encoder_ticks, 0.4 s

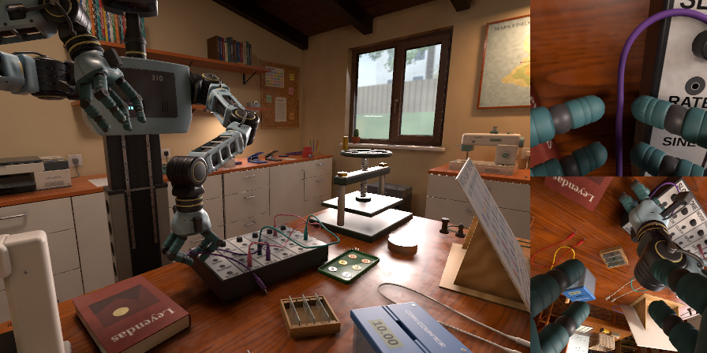R joints 94 62 -77 127 91 -78 -66, 439 -139 1146, 32 30 -90, -68 73 0, 47, tips 19 -32 131, 19 31 131, -19 32 131, -19 -32 131. L joints 61 3 -91 63 -116 75 153, 466 -24 815, 0 0 -100, 1 100 0, 15, tips 19 15 109, 19 -16 109, -19 -16 109, -19 16 109. Torso joints 773. Base. Camera 1063 -270 1135, -78 60 -18, 61 79 -1
3116,2754,1170,3498,3082,1163,1297,47,19,-32,131,19,31,131,-19,32,131,-19,-32,131,2740,2086,1013,2765,732,2901,3787,15,19,15,109,19,-16,109,-19,-16,109,-19,16,109,773,0,0,2048

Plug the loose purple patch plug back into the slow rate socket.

3116,2754,1170,3498,3082,1163,1297,47,19,-32,131,19,32,131,-19,33,131,-19,-33,131,2740,2086,1013,2765,732,2901,3787,0,19,7,109,19,-8,109,-19,-9,109,-19,8,109,773,0,0,2048
